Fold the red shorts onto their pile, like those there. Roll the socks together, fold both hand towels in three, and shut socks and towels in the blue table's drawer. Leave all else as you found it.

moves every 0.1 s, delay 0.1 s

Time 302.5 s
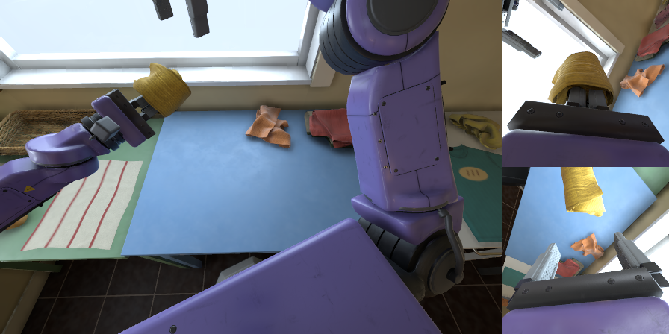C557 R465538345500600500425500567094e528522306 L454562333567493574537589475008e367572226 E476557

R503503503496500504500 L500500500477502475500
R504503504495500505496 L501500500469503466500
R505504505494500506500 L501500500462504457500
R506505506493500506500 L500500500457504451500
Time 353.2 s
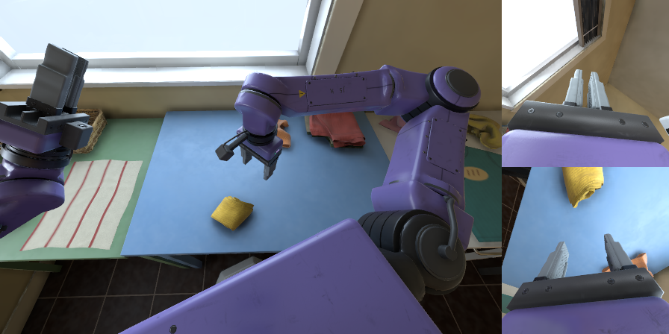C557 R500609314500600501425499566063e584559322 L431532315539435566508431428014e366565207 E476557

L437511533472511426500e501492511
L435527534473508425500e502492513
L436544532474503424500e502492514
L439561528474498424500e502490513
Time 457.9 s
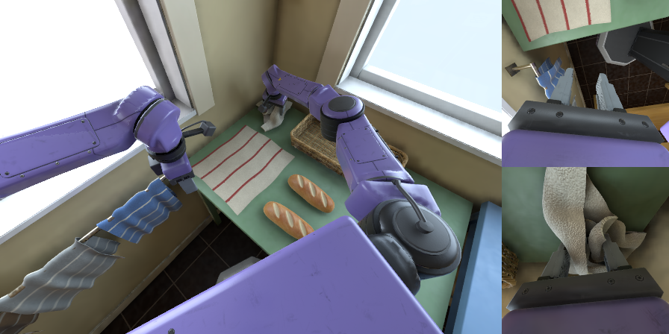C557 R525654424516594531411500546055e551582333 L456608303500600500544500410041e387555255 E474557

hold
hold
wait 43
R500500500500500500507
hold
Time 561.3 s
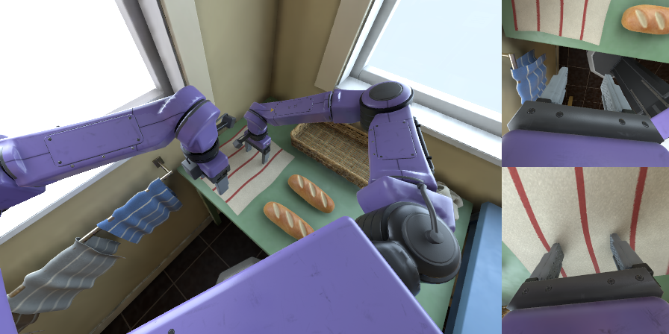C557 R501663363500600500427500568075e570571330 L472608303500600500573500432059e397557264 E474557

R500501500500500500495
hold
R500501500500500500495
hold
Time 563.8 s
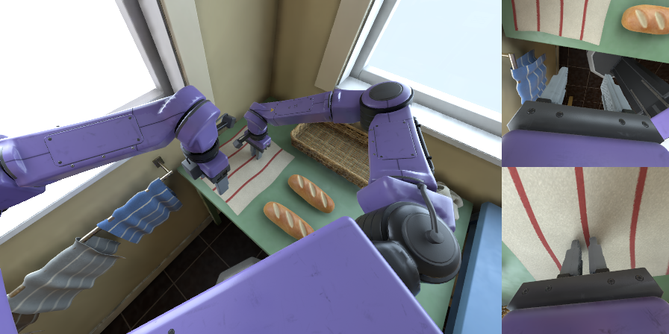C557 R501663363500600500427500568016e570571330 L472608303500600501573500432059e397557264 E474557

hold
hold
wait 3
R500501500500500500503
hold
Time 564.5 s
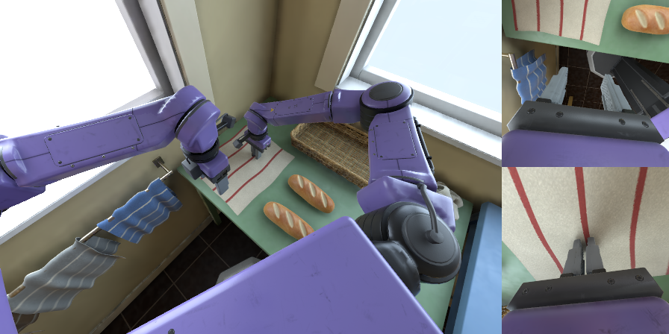C557 R501663363500600500427500568013e570571330 L472608303500600501573500432059e397557264 E474557

R500501500500500500494
hold
R500501500500500500495
hold
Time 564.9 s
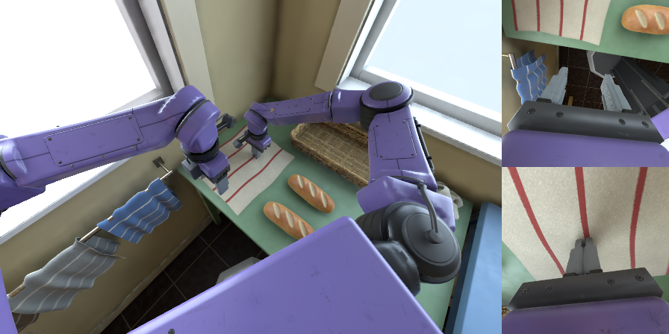C557 R501663363500600500427500568000e570571330 L472608303500600501573500432059e397557264 E474557

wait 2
R500495500500500500508
R501488499500500500515 L498500500499499500500
R502478498 L497499500499498500500
R503470497500500500504 L496499499500497500497
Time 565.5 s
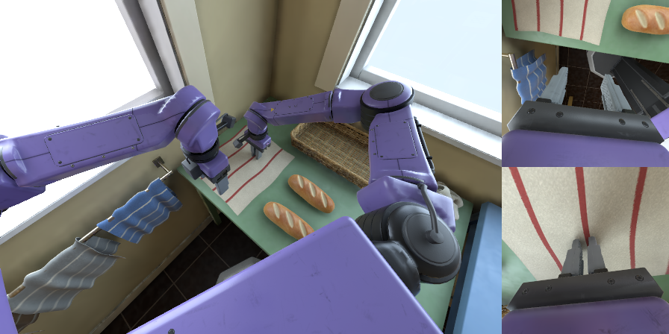C557 R502662363500600500427500568015e570571330 L472608303500600500573500432059e397557264 E474557

R504464495500499500500 L495499499500496500500
R506461494500498500504 L495499499500496500500
R508459493500497500500 L494500499500495500500
R510459491500497500504 L494500499500495500500
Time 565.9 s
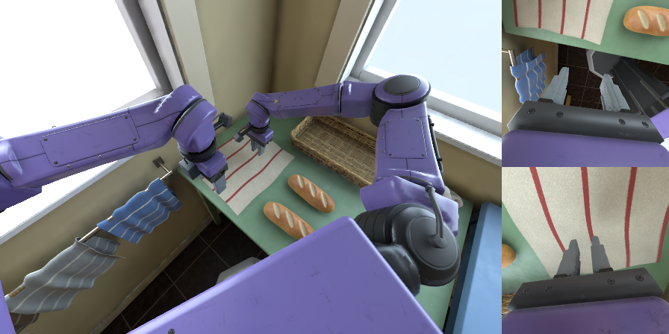C557 R503651362500600500426500567023e574566328 L471608303500600500576500435056e396557264 E474557

R511459489500496500500 L494499499500495500500
R512459487500496500504 L494499499500496500497
R514460485 L494499499500496500500
R516460483499497499504 L494499499500495500500
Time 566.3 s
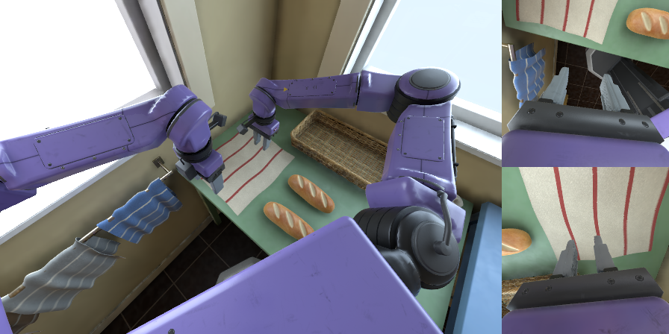C557 R507636358499600501423499564031e582560324 L469608302500600500579500439053e395557262 E474557

R518461481499497499500 L494499499500495500500
R519462480499496499504 L495499499500495501500
R520463478500497500500 L494499499500495501500
R522464476500497500504 L494499499500495500496
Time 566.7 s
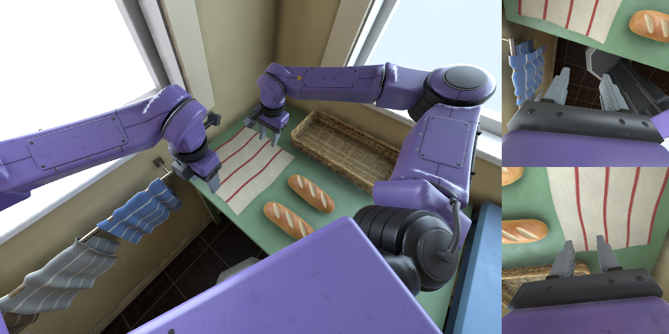C557 R512624353500600500421500561039e590557318 L467608302500600500583500444053e394557261 E474557

R524464474500497500500 L494500500500496500500
R525465473500497499503 L494500499500496500500
R524468473499497499500 L495500499500496500500
R523472475499497499500 L495499499500496500500
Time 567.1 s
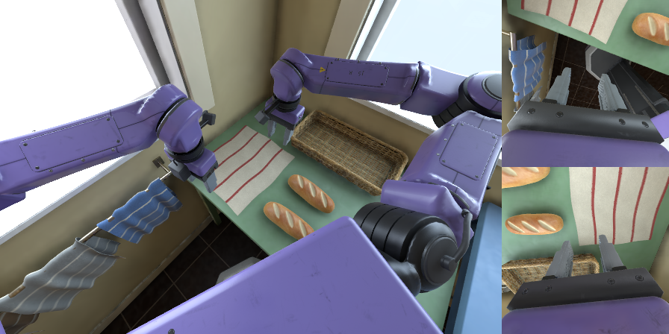C557 R520613345500600501419499559046e599557311 L465607302500600500585500448049e392557260 E474557

R520477479 L496499500500497500500
R516483483499498500500 L497499500500497500500
R511490489 L498500500
R506495494500499500503
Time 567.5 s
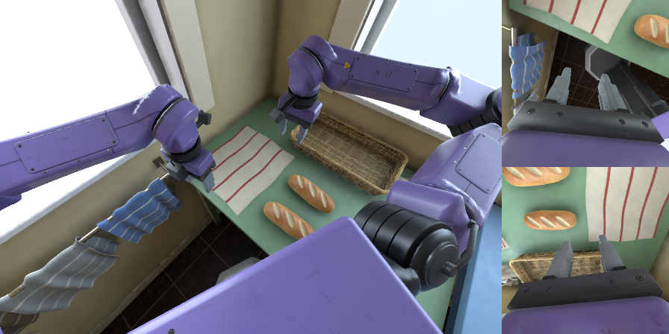C557 R526605338500600500418499557046e604560306 L464607302500600500587500451049e391557260 E474557

L499500500
hold
hold
hold
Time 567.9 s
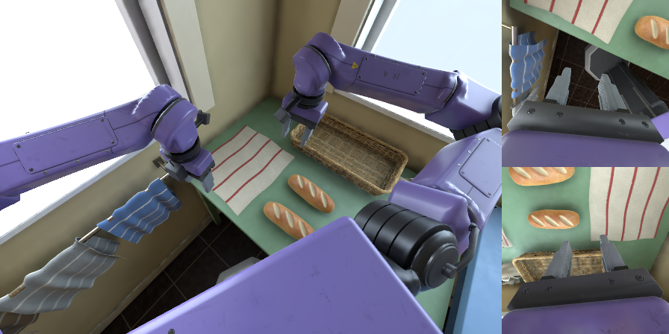C557 R527605337500600500417499556049e605561306 L463607302500600500587500451049e391557259 E474557

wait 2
E507500
E530498
E563496
E598494
E625493
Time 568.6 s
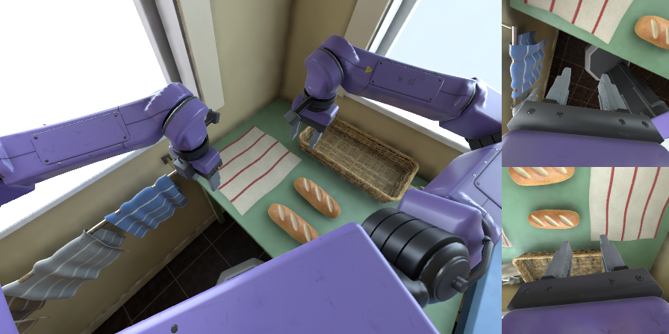C557 R542605332500600501426499567049e614561290 L474607305500600500580500440049e396557273 E482557

E638493
E634493
E614494
E581495
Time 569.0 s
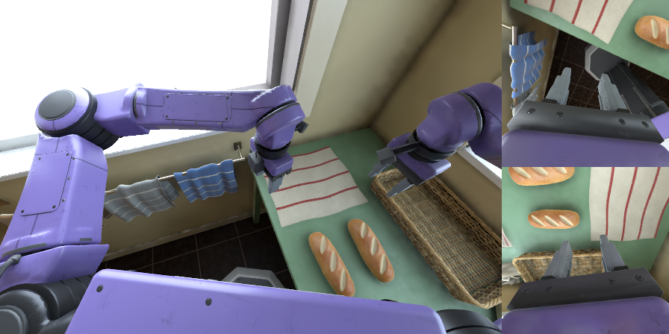C555 R584605299500600501465499594049e629561228 L512608307500600500543500410049e428558314 E510555

hold
hold
hold
hold
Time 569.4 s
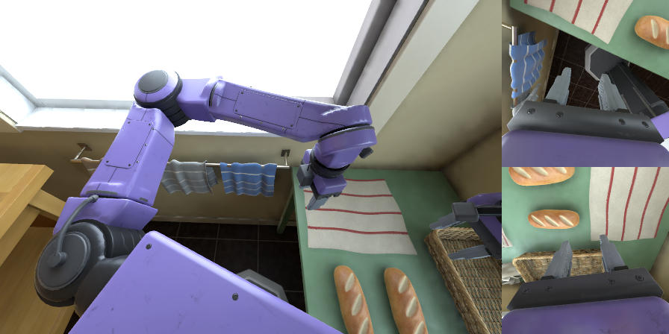C554 R600606272500600501492499600049e624562192 L532608299500600500517500401049e454558329 E525554

hold
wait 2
B500500499
B500500496
B500500490
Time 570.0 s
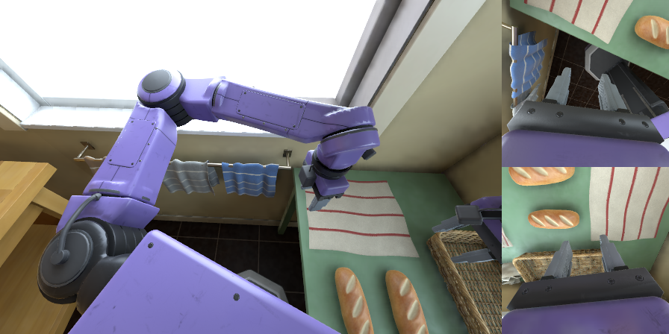C554 R600606271500600501492499600049e624562191 L533608299500600500516500401049e455558329 E526554

B500500483
R500500500 B500500477
L501500499 B500500471
R500500499 B500500466
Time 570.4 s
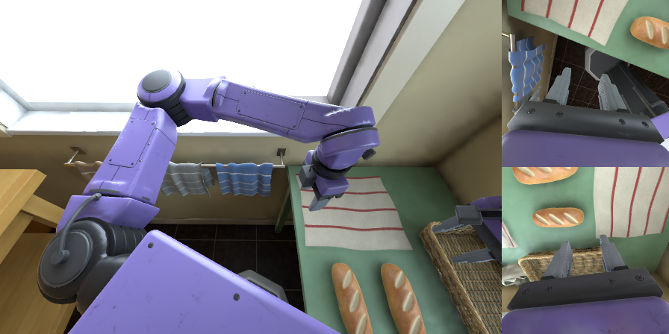C554 R600606271500600501492499600049e624562192 L533608299500600500516500401049e453558329 E526554

B500500460
B500500456
B500500451
B500500446
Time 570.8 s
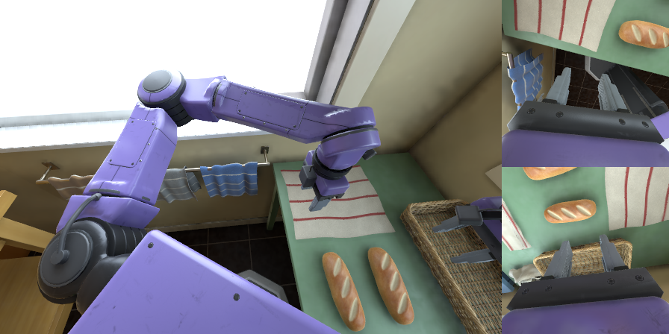C554 R600606271500600501492499600049e624562191 L533608299500600500516500401049e455558329 E526554

B500500441
B500500436
R501500499 B500500432
B500500428
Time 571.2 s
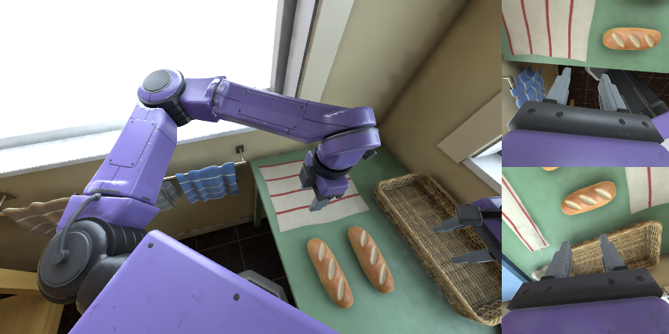C554 R600606271500600501492499600049e624562191 L533608299500600500516500401049e455558329 E526554

B500500425
B500500422
L501500499 B500500419
L501500499500501500500 B500500416
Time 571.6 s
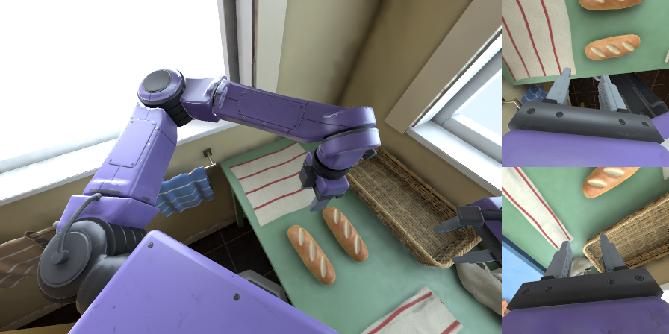C554 R600606271500600501492499600049e624562191 L533608299500600500516500401049e455558329 E526554

B500500414
B500500412
B500500410
B500500409
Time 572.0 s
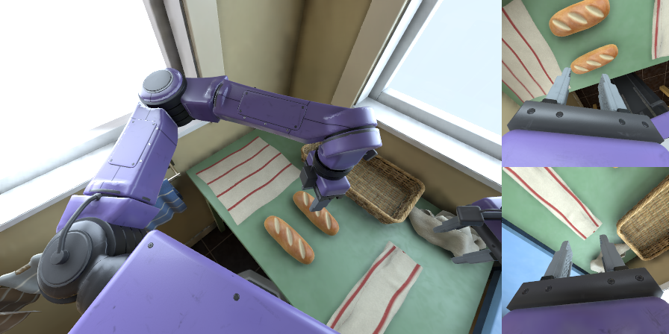C554 R600606271500600501492499600049e623562191 L533608299500600500515500401049e455558329 E526554

B500500408
R500500499500501500500 B500500407
B500500407
B500500408
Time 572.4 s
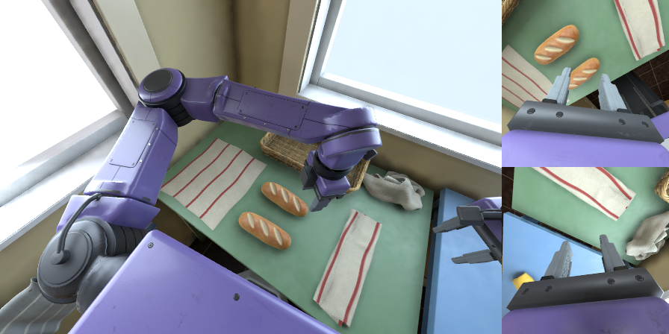C554 R600606271500600501493499600049e623562190 L533608299500600500515500401049e455558329 E526554

B500500408
R499499500 B500500409
B500500410
B500500413
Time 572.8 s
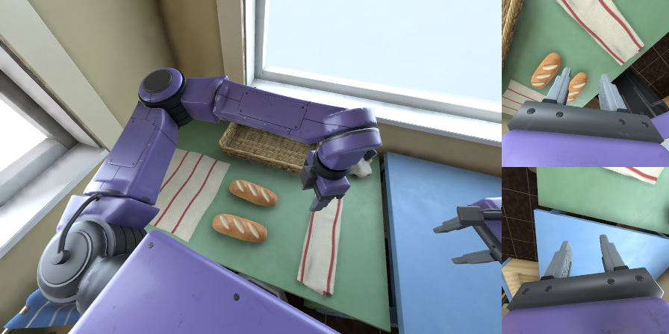C554 R600606271500600501493499600049e624562195 L533608299500600500515500401049e452558328 E526554

B500500415
B500500418
B500500420
B500500423
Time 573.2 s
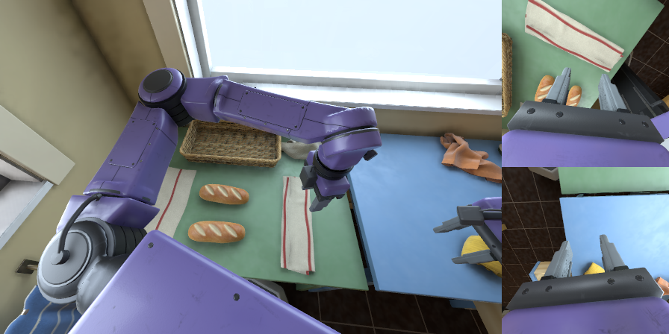C554 R600606271500600501493499600049e623562191 L533608299500600500515500401049e455558329 E526554

B500500426
B500500431
B500500435
R499500501 B500500439
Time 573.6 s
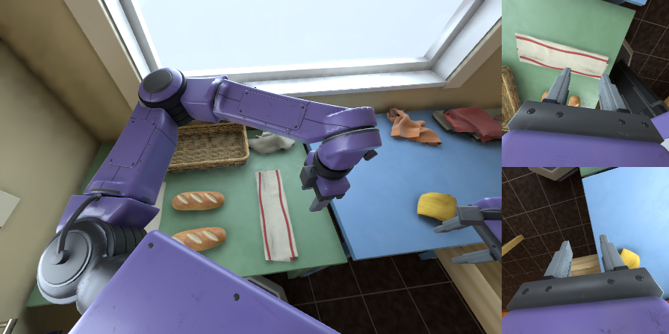C554 R600606271500600501493499600049e623562191 L533608299500600500515500401049e455558329 E526554

L499500501 B500500443
B500500448
B500500454
L499500500 B500500459
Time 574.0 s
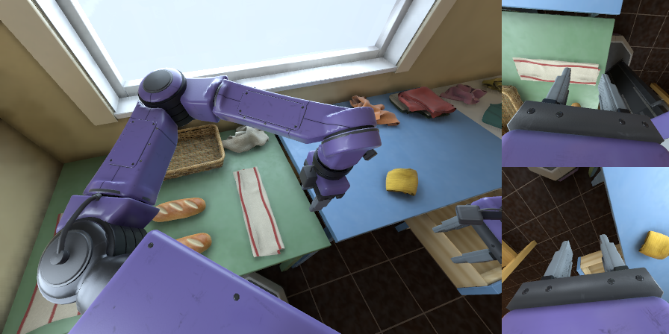C554 R600606271500600501493499600049e623562191 L533608299500600500515500401049e455558329 E526554

B500500464
L499499500 B500500469
R499500500499499500500 B500500475
L499499500500499500500 B500500481
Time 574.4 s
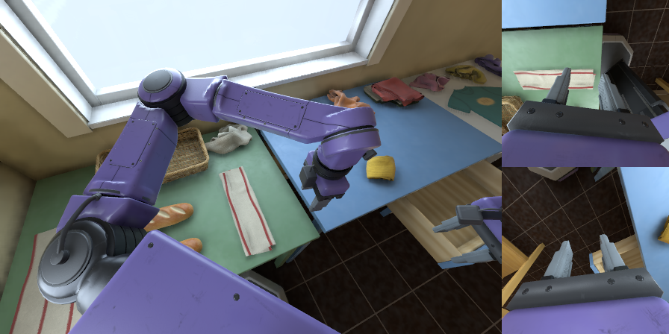C554 R600606271500600501493499600049e623562191 L533608299500600500515500401049e455558329 E526554

R499500501 L499500501 B500500487
R499500501500500500500 B500500493
hold
hold
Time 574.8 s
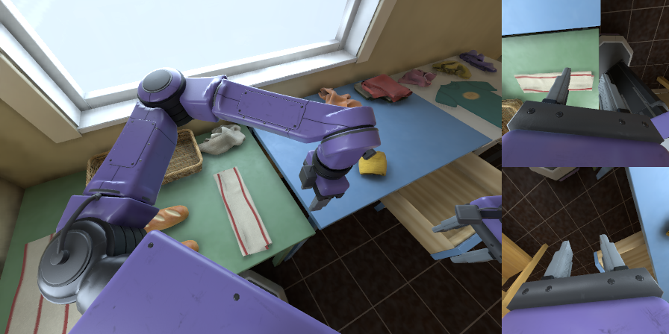C554 R600606271500600500492500600049e624561191 L533608299500600500516500401049e455558329 E526554

hold
R490500501 L493500505
R478500503500499500500 L486500512500499500500
R461500505500498500500 L475500521500498500500
R447501507500497500500 L465501529
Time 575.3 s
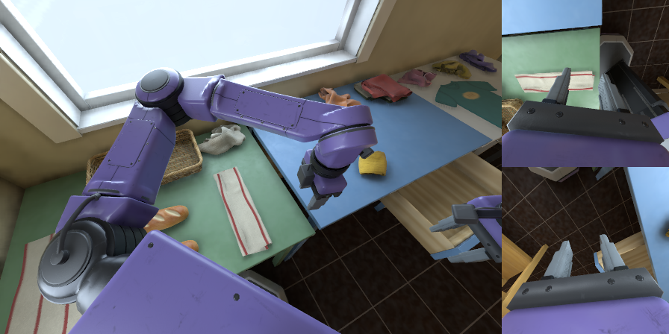C554 R596606272500600500492500600049e623559194 L530608301500600500517500401049e450558330 E526554

R436502508500496500500 L458502535499497500500
R429503509501496500500 L453503539499497500500
R427504508501495501500 L453504540499496500500
R427505508501495501500 L453506540
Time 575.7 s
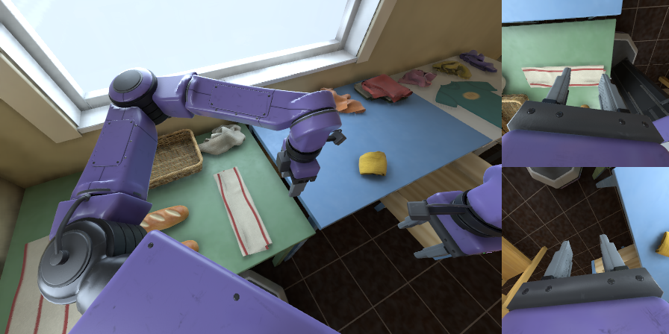C554 R577606274501600500488500599049e622551206 L518609312500600499520499402049e433560330 E526554

R429507508501495501500 L455507538500497500500
R431508508501496501500 L457508537500497500500
R434509508501496501500 L458509535500496500500
R437510508501496502500 L459510533500496500500
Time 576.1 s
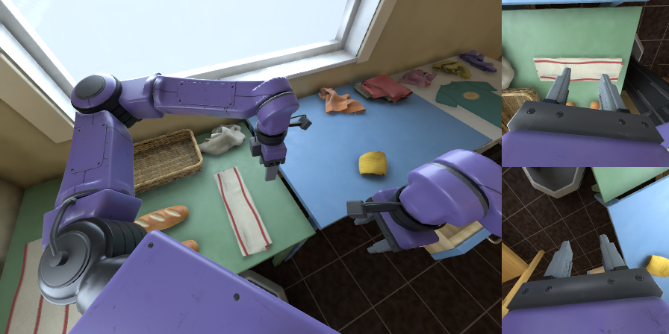C554 R555609277501600501483499599049e617543224 L504611324501600499523498403049e418561326 E526554

R440511507501495502500e474495556 L461511532500496501500
R443512507501495502500 L463511530499497501500
R446513506501495501500 L466513529499497501500e472510487
R449513507501495501500 L468513527500497500500e477512488
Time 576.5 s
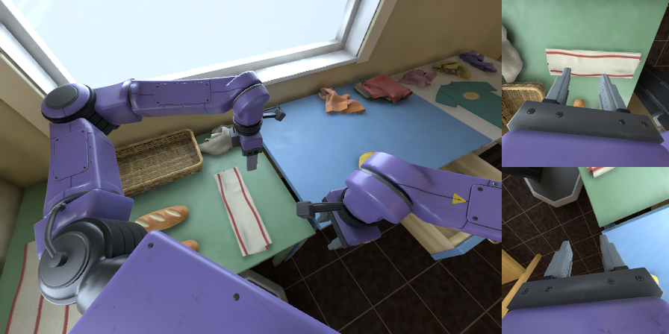C554 R536612279500600502478498598049e608541242 L491615334501600498527498404049e407564322 E526554

R451514506501495501500 L470515525500496500500
R454515506501496501500 L472515523500496500500
R458516505501496501500 L474516521500496500500
R462517505501496501500 L477517520500497500500
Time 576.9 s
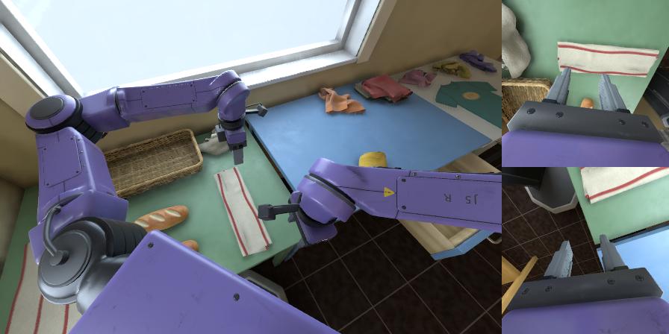C554 R522616280500600502474498597049e600541252 L483619341501600497530497405049e402567319 E526554

R465518505501495501500 L479518518500497500500
R468519504501495501500 L481518516499497500500
R472520504501495500500 L483519514499496500500
R475520503501496500500 L486519512
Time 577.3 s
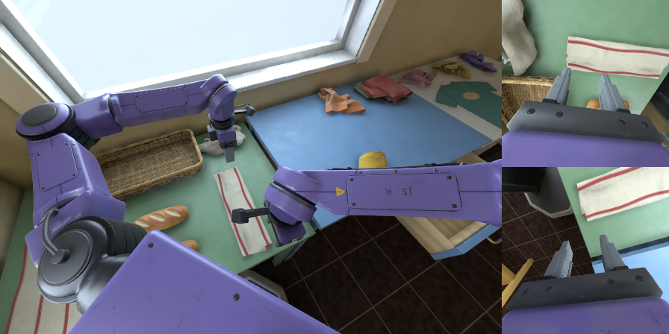C554 R511622282499600503469497595049e590544261 L476624347501600497534497406049e398569316 E526554

R479521503501496500500 L488520509500496500500
R483521502501496501500 L491520507500497500500
R487522502501495501500 L493521505500496500500
R490522501500495501500 L496522504
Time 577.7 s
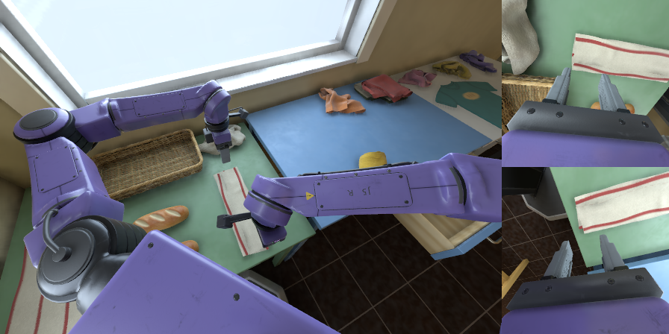C554 R503629283499600504465496593049e581548268 L471631351502600496538496408049e396571315 E526554

R494524501 L498525502500498500500
R496527500500497500500 L499529501
R498533500 L500535500
R499540500 L500540500
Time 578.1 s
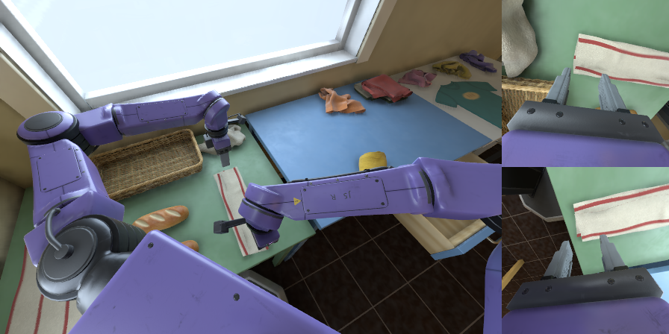C554 R501637283499600504461496592049e578552271 L470640352502600496540496408049e396573315 E526554

R500547500 L500544500
R500550500 L500545500
R501548499 L500541500
R500543499 L500537500
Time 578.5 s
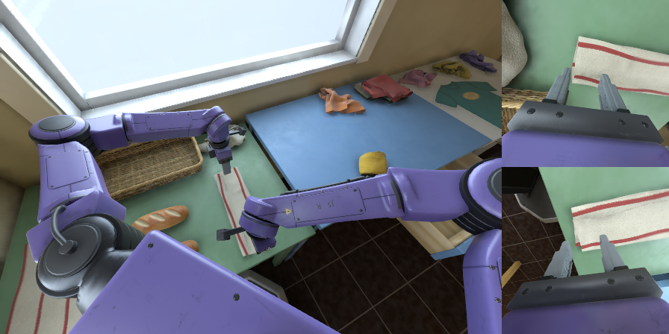C554 R500652283499600503460496592049e575560274 L471653352502600496540496408049e398577317 E526554

R500534499 L500529499
R500526500 L500522499
R500515500 L500513499
R501508500
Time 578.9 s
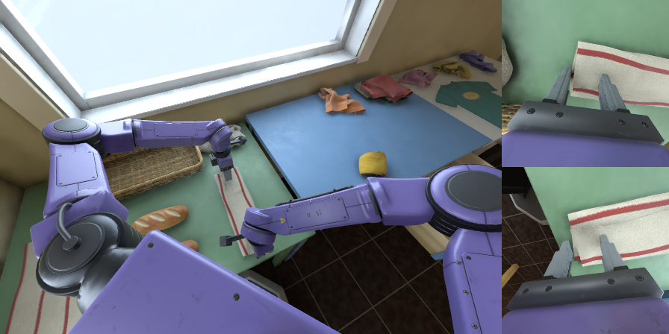C554 R500663283499600504460496592049e573566276 L470663352502600496540496408049e400579318 E526554

R500503500500500500497 L500504499500500500497
R500503500
hold
hold
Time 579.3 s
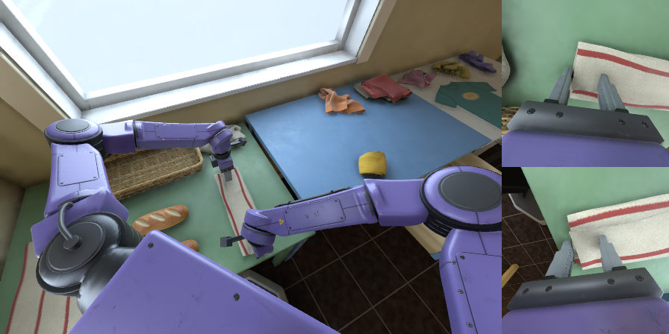C554 R500664284499600504460496592046e573566276 L471663352502600497540497408046e400579318 E526554

hold
hold
R500503502501500501493 L501503499498500500493
R499503503501500501490 L501503497498500500490
R499503504 L502503496
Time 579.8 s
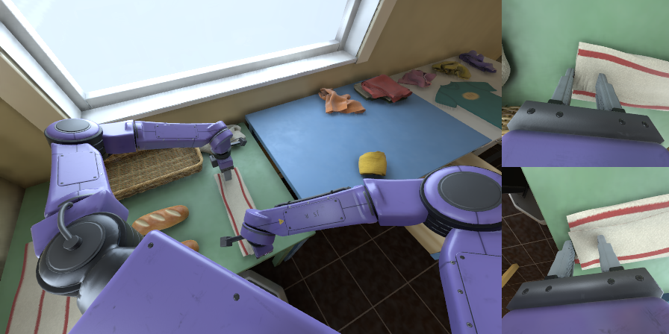C554 R500663284499600504460496592036e573566276 L471663352502600497540496408036e400579318 E526554

R498503505500500501493 L501503495499500500493
R498503505 L501503495
R498503505500500501495 L501503496499500500495
R498503505 L501503496
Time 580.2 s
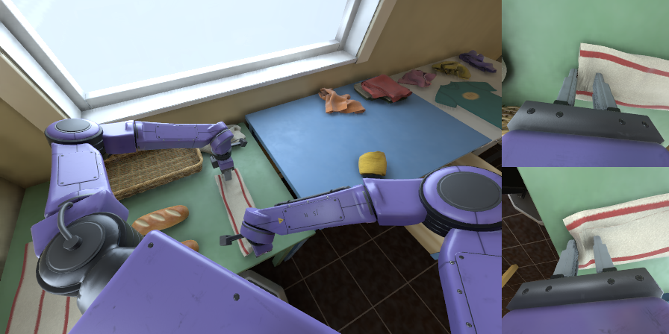C554 R500663285499600504460496592024e573566276 L471663351502600497540497408025e400579318 E526554

R498503505500500500495 L501503496499500500494
R498503506 L502503495e499504499
R498503505500500500495 L501503495499500500496
R498503505 L501503495
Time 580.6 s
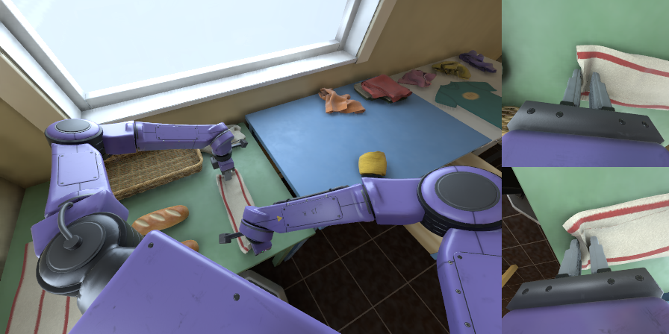C554 R499663286499600504460496592014e572566277 L472663350502600497540496408015e399580318 E526554

R499503505500499501495 L501503496499500500495
R498503505 L502503496
R499504505500500500497 L502504496500500500497
R498504505 L502504496
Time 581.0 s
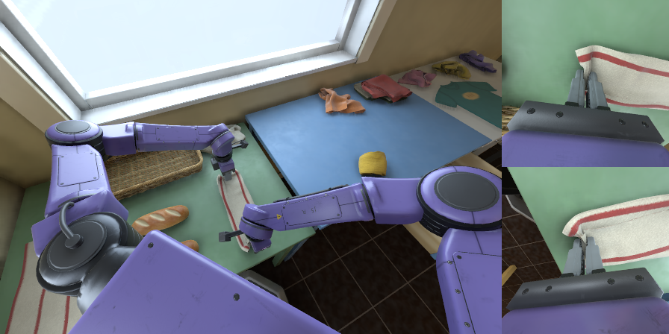C554 R499663287498600504460495591007e572566277 L472663349502600496540496409007e399580318 E526554

R499504505 L501504496
R498504505 L501504496499500500500
R499504505 L501504496
R499504504
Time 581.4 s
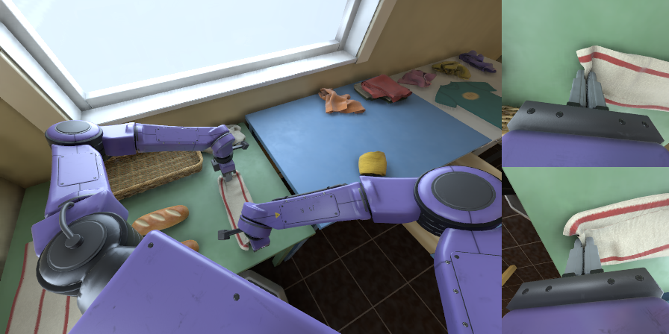C554 R498663288498600504460495592006e571566277 L473663348502600497540496409007e399580318 E526554

hold
hold
hold
hold
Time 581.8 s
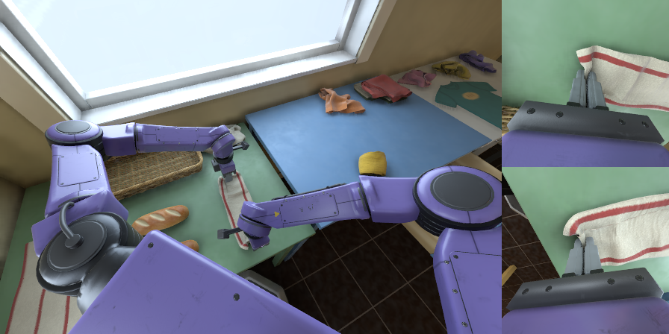C554 R498663289498600504460495592006e571566277 L473663347502600497540496409007e399580318 E526554

R500500502 L499500499
R500496502 L499496499499500500500
R500490502501500501500 L500490499498500499500
R500483501502500501490 L500483499498500499500
R500477500503500501500 L501477499497500499495
R500474499503500501500 L501473499497500499500
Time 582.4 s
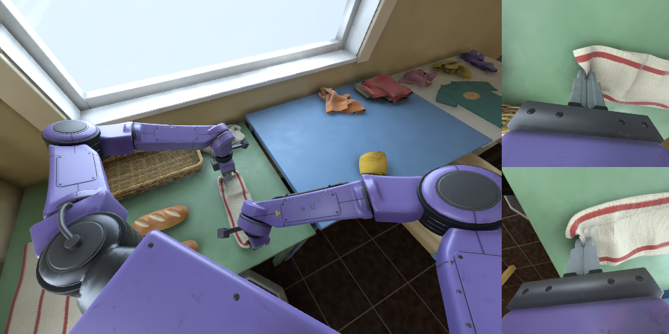C554 R498660289498600506460494592003e572564275 L473660346503600495540494409004e398579317 E526554

R500472500503500501500 L500472499497500499500
R500472500503500501500 L500472500497500499500
R500472501503500502500 L500472500497500499500
R500472500 L500472500497500499500
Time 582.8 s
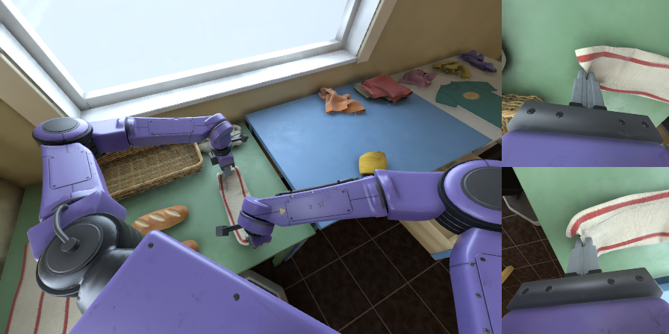C554 R498651289496600509460490591003e575558274 L473651346504600492540491409003e397576316 E526554

R500474500502500501500 L500473499497500499500
R500476500502500501500 L501476499497500499500
R500481500502500501500 L501480500
R500485500 L500485500498500499500
